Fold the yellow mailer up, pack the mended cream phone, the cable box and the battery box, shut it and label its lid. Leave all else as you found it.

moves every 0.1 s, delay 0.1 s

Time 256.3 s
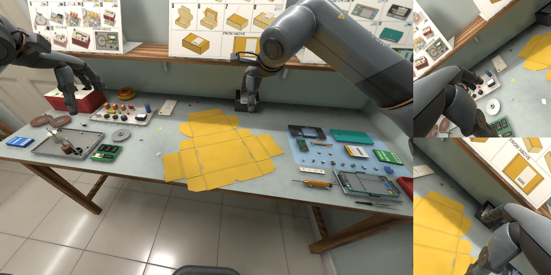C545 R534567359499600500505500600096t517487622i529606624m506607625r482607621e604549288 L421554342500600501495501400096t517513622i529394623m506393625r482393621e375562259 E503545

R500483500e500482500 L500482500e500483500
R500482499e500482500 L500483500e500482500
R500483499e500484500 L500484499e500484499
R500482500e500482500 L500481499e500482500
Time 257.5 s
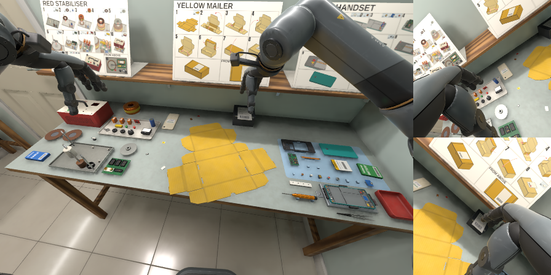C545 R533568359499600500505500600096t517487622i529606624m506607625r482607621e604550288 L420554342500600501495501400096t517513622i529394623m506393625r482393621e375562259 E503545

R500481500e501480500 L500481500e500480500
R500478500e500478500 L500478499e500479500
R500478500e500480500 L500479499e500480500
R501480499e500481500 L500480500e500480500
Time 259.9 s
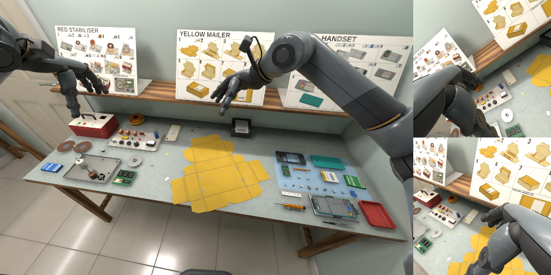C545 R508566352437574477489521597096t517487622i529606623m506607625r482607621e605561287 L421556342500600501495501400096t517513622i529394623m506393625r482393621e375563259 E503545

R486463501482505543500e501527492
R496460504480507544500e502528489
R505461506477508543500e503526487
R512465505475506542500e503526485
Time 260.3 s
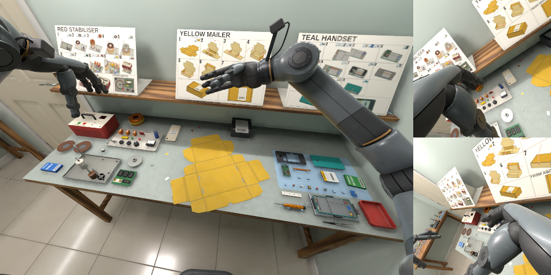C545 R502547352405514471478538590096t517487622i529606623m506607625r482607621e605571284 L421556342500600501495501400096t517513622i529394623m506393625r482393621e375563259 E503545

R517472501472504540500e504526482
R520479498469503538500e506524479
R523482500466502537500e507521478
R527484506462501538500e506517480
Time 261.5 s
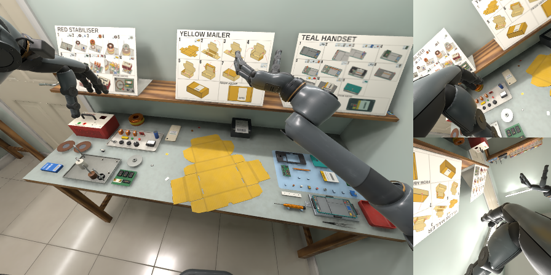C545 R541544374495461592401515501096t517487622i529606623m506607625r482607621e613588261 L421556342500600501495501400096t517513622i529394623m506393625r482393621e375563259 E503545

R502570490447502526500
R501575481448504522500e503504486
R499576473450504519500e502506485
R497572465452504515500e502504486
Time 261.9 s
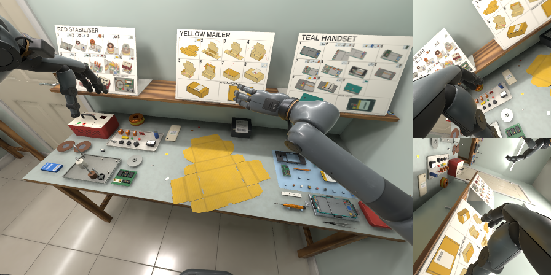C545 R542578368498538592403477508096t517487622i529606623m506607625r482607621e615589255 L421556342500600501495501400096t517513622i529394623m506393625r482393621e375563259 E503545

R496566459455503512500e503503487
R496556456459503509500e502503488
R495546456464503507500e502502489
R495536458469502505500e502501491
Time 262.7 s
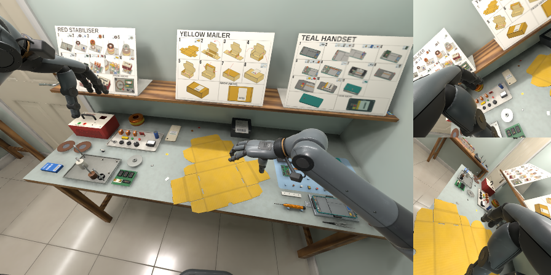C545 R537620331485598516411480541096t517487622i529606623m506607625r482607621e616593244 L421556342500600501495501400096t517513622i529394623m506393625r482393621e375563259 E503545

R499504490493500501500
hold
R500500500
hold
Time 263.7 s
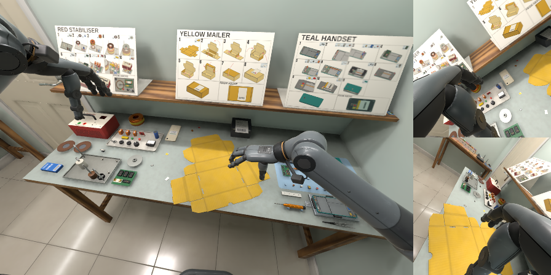C545 R536621328484598507411482542096t517487622i529606623m506607625r482607621e616593244 L422560342499600499488499401096t517513622i529394623m506393625r482393621e375564259 E503545

L541569504498534500500
L551576498499538498500
L560576490502539495500e511534498
L564570482505538492500e512533495
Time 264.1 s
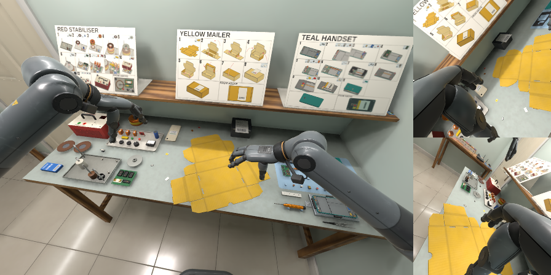C545 R536621327484598507411482542096t517487622i529606623m506607625r482607621e616593244 L439589344497600496443495418096t517513622i529394623m506393625r482393621e379577260 E503545

L562560476507534490500e513532494
L556547475507528489500e512528493
L544532478507521490500e510521494
L529519484505513493500e506513495
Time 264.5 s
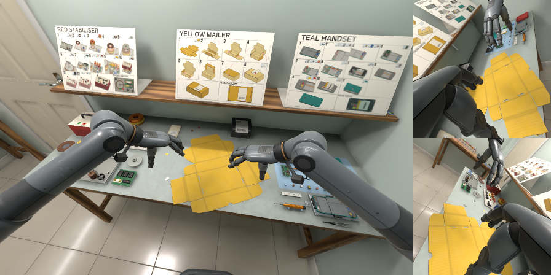C545 R536621327484598507411482542096t517487622i529606623m506607625r482607621e616593244 L466615335510599502410510457096t517513622i529394623m506393625r482393621e384590258 E503545

L514509492503506497500
hold
hold
hold
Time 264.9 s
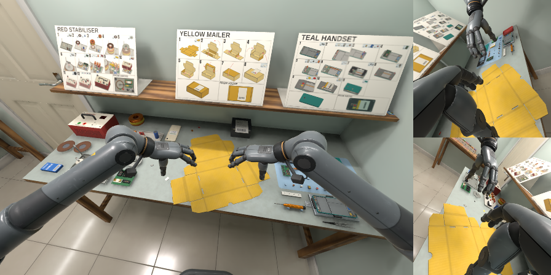C545 R536621327484598507411482542096t517487622i529606623m506607625r482607621e616593244 L474620331516599506407517469096t517513622i529394623m506393625r482393621e385593257 E503545

B501500503
B502500510
B505500520
R499500501 B508500531
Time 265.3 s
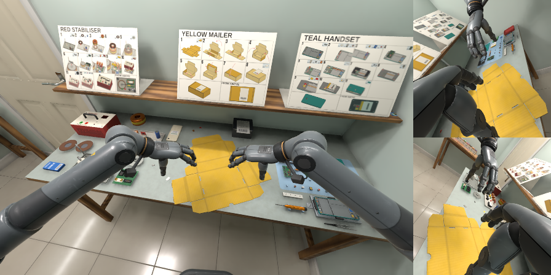C545 R536621328484598507411482542096t517487622i529606623m506607625r482607621e616593243 L474620331516599506407517469096t517513622i529394623m506393625r482393621e385593258 E503545

B510500541
L498500501 B511501550
R499500500 B513501557
L499500499 B515501562
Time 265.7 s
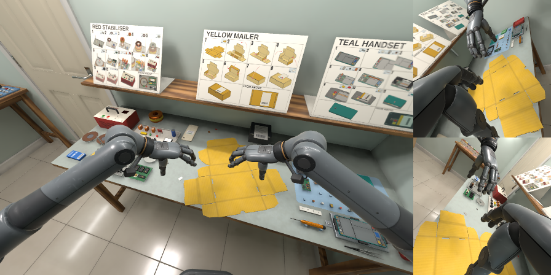C545 R536621328484598507411482542096t517487622i529606623m506607625r482607621e617593240 L473620331516599506407517468096t517513622i529394623m506393625r482393621e386593259 E503545

R499500500 B517501567
B518501573
B519501577
L499500500 B519502579
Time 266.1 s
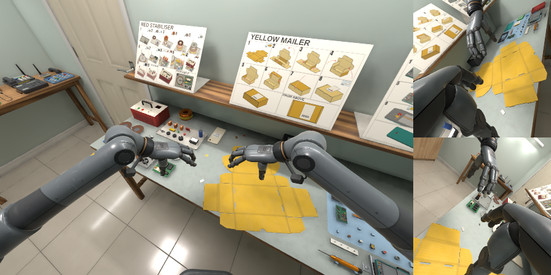C545 R536621328484598507411482542096t517487622i529606623m506607625r482607621e617593239 L473620331516599506407517468096t517513622i529394623m506393625r482393621e386593259 E503545

B519502580
B519502579
B519502576
B519501573
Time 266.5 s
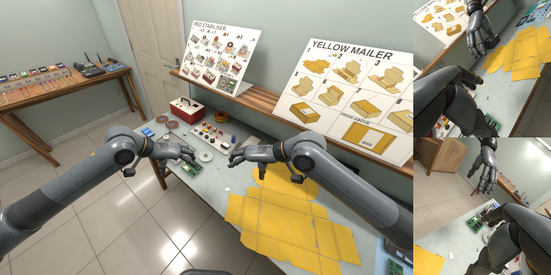C545 R536621328484598507411482542096t517487622i529606623m506607625r482607621e617593239 L473620331516599506407517469096t517513622i529394623m506393625r482393621e386593259 E503545

B517501569
B516501564
B514501559
B512501550
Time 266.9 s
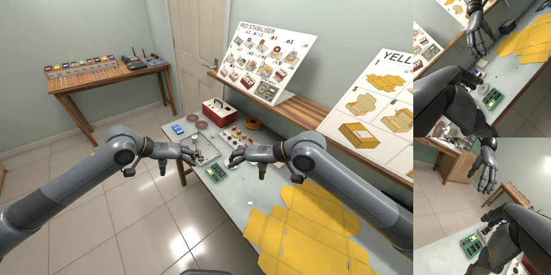C545 R536621328484598507411482542096t517487622i529606623m506607625r482607621e617593240 L473620331516599506407517468096t517513622i529394623m506393625r482393621e386593258 E503545

B510501542
B508501533
B506501523
R501499499 L501500500 B504500513
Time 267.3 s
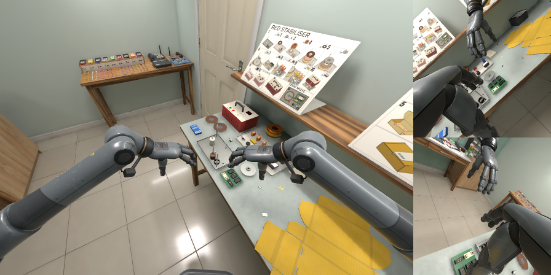C545 R536621328484598507411482542096t517487622i529606623m506607625r482607621e617593242 L474620331516599506407517468096t517513622i529394623m506393625r482393621e386593257 E503545

R502499499 L502500500 B500500505
B494500502
B485500504
L500498497 B476500508
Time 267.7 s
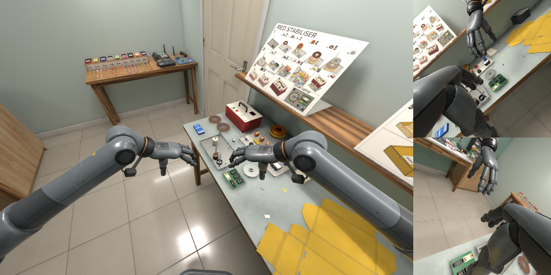C545 R536621327484598507411483542096t517487622i529606623m506607625r482607621e616593243 L474621331516599506407517468096t517513622i529394623m506393625r482393621e385593257 E503545

B467500512
B459500515
B452499517
B446499518
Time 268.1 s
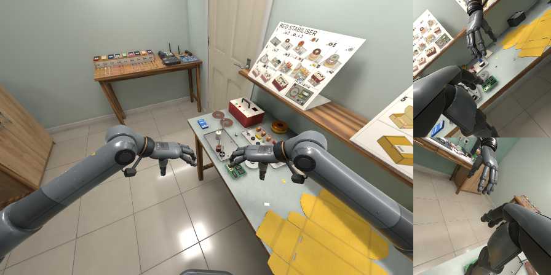C545 R536621327484598507411482542096t517487622i529606623m506607625r482607621e617593245 L474620331516599506407517468096t517513622i529394623m506393625r482393621e386593260 E503545

B440499518
B436499518
B433499520
R499500499 B432499520
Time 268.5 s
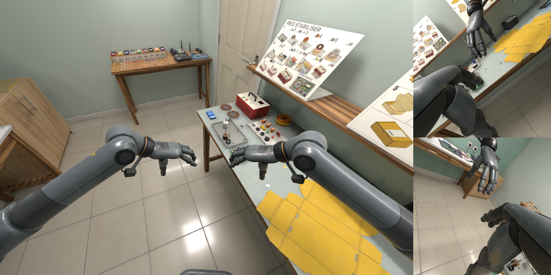C545 R536621327484598507411482542096t517487622i529606623m506607625r482607621e617593246 L474620331516599506407517468096t517513622i529394623m506393625r482393621e386593261 E503545

B432498520
B433498520
B434499518
R501500500 B438499516
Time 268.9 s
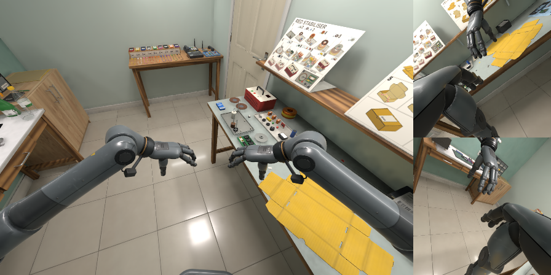C545 R536621328484598507411482542096t517487622i529606623m506607625r482607621e617593247 L474620331516599506407517468096t517513622i529394623m506393625r482393621e386593261 E503545

B443499517
B449499515
B456499511
B463499509
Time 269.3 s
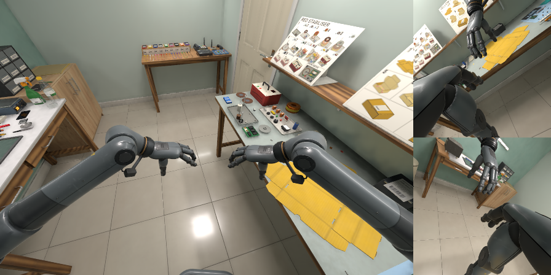C545 R536621328484598508411482542096t517487622i529606623m506607625r482607621e617593246 L474620331516598506407517469096t517513622i529394623m506393625r482393621e386593261 E503545

B472499507
B481500504
B490500501
B498500497
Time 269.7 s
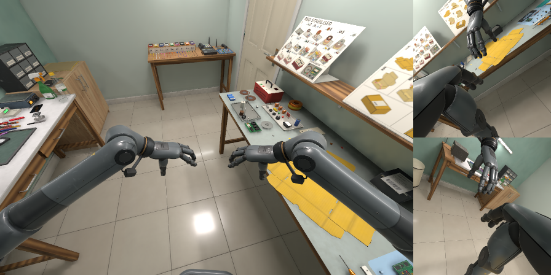C545 R536621328484598508411482542096t517487622i529606623m506607625r482607621e616593245 L474620331516598506407517469096t517513622i529394623m506393625r482393621e386593258 E503545

B504500490
B508499478
R501500500 B511499466
L502500500 B515499456
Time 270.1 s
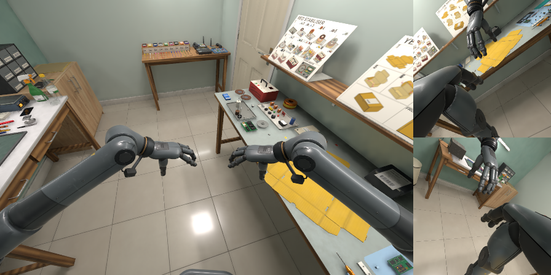C545 R536621328484598507411483542096t517487622i529606623m506607625r482607621e616593245 L474620331516598506407517468096t517513622i529394623m506393625r482393621e385593255 E503545

R502500500 B518499449
B521498441
R501501501 B524498434
L501500501 B526498430
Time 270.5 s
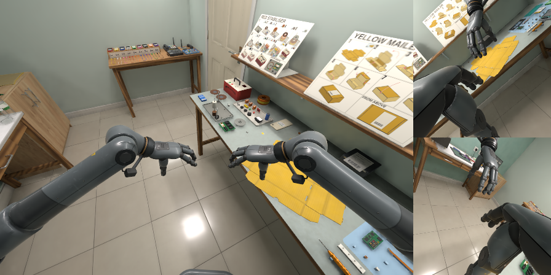C545 R537621327484598507411482542096t517487622i529606623m506607625r482607621e616593246 L474620331516599506407517468096t517513622i529394623m506393625r482393621e385593253 E503545

B526498428
B527498424
B527498423
B526498425
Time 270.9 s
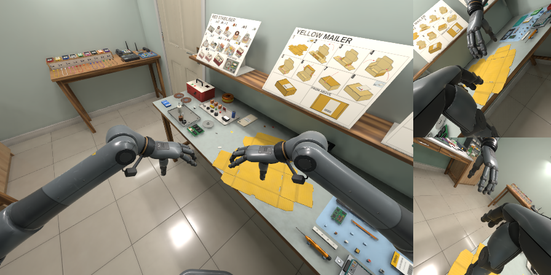C545 R537621327484598507411482542096t517487622i529606623m506607625r482607621e616593245 L474620331516599506407517468096t517513622i529394623m506393625r482393621e384594252 E503545

B525498428
B524498433
B522498439
B519498447
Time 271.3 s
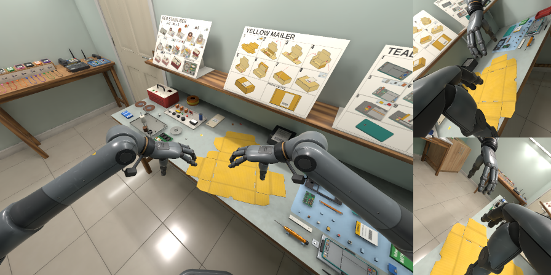C545 R537621327484598507411482542096t517487622i529606623m506607625r482607621e616593245 L474620331516599506407517468096t517513622i529394623m506393625r482393621e385593253 E503545

B516499455
B513499465
R499499499 B509499475
B505499485
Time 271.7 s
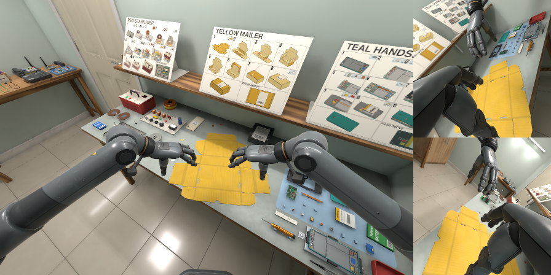C545 R537621327484598507411482542096t517487622i529606623m506607625r482607621e616593244 L474620331516599506407517468096t517513622i529394623m506393625r482393621e385593255 E503545

R498499499 L498500498
L498499498500500499500
L499499499
hold
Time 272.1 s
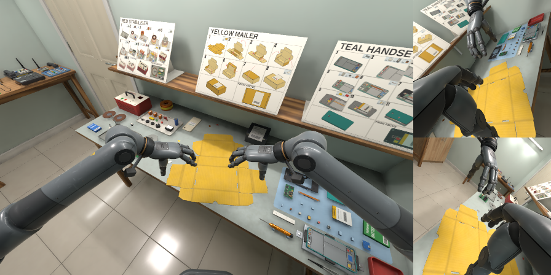C545 R536621327484598507411482542096t517487622i529606623m506607625r482607621e616593244 L474620331517598506407518469096t517513622i529394623m506393625r482393621e385593257 E503545

hold
B500500500
E497511
E492529
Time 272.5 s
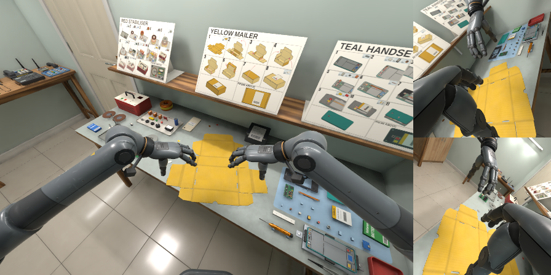C545 R536621327484598507411482542096t517487622i529606623m506607625r482607621e616593244 L474620331517598506407518468096t517513622i529394623m506393625r482393621e385593257 E503545

E488541
E490536
hold
hold
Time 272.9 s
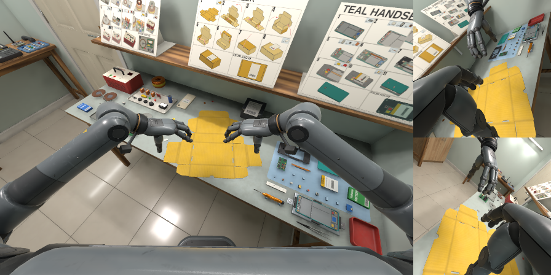C554 R532618331484598507409482538096t517487622i529606623m506607625r482607621e616590250 L470617332517598506408518465096t517513622i529394623m506393625r482393621e384590254 E500553

hold
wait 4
Rm500497500
Rm500480498r501487502
Rm500453484r503461495
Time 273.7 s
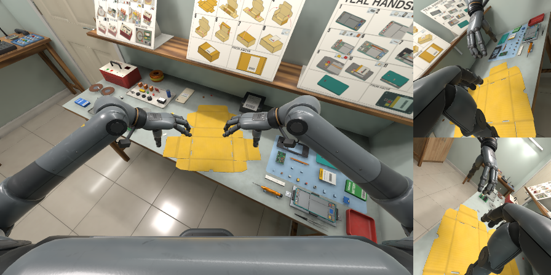C555 R532617331484598507409482538096t517487622i529606623m506605625r482607621e616589251 L469617332516598506408518464096t517513622i529394623m506393625r482393621e384590254 E500554

Ri500499500m500444461r505439469
Rm500459455r504448451
Rm500483467r502473456
hold
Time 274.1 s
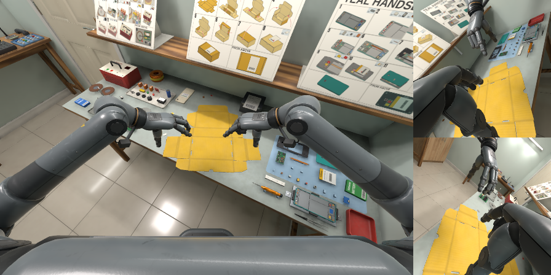C555 R532617331484598507409482538071t517487622i529605624m506545584r487542584e616589251 L469617332516598506408518464096t517513622i529394623m506393625r482393621e384590254 E500554

Rm500499495r500499492
Rt500501500i500497501r500501494 Lt500499500i500501500m500501500r500501500
R498508503500505500500t500506502i499488502 L507505507500502501500t500494502i499506501m500507500r501507500
R495518507500513500500t500512502i499484499 L515513517500504502500t500489502i499508501m500512500r501512500
